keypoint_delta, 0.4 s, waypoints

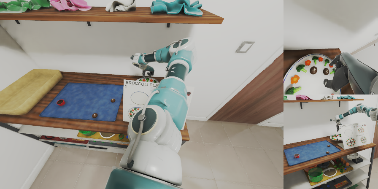R 49 518 674, 0 100 0, 79 0 61, 31, tips 15 15 124, 15 79 125, 6 44 74, -10 41 66, -22 39 60. Base. Head -76 48. Camera 640, 0 75 67, 100 0 0

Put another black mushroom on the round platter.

R497500500506500502498500498t500500500i500500500m500500500r500500500l500501500 B592518477
